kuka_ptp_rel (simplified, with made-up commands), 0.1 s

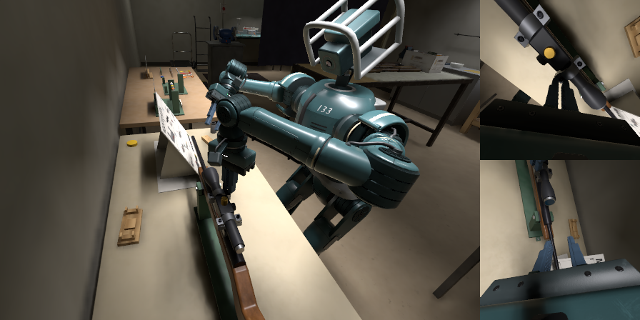R joints 87 46 -62 125 -103 73 -20, 447 -64 297, 51 51 -69, 81 -2 59, 30. L joints 109 41 -95 97 -75 96 91, 466 180 234, 1 1 -100, 57 -83 0, 7. Torso joints 332. Base. Camera 622 625 629, -31 -77 -55, -94 33 7

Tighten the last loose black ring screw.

L: PTP_REL {A1 -0.78, A2 0.39, A3 0.95, A4 0.35, A5 -0.56, A6 0.33, A7 -10.10}
L: GRIP(0.0)
